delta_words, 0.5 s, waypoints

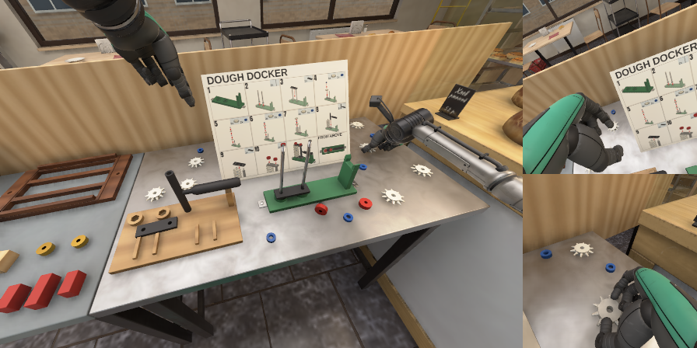R 359 404 546, -29 90 33, 76 0 65, 17, tips 17 23 106, 17 68 108, 6 43 73, -10 40 65, -22 39 59. L -144 129 359, 24 97 10, 37 0 -93, 17, tips 15 -25 124, 15 -70 126, 6 -43 74, -10 -40 66, -21 -39 59. Base. Head 8 28. Camera 411, -3 69 72, 100 4 0

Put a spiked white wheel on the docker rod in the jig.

R left 15 up 38 near 17 tipaway 0 close 15t500505498i501493497m500500494r500500494l501501495 L right 0 close 1t500501500i500500500m500500500r500500499l500500500
